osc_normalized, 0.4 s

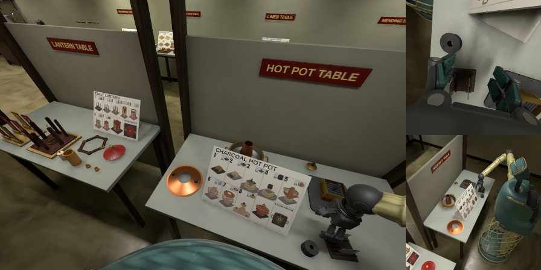R 491 -385 114, 1 0 -100, 100 -4 1, 80. Base. Camera 130 23 812, 71 22 -67, 29 -96 0

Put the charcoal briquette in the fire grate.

[-0.395, 0.184, -0.120, 0.005, 0.010, -0.002, -0.42, 0.000, 0.000, 0.000]
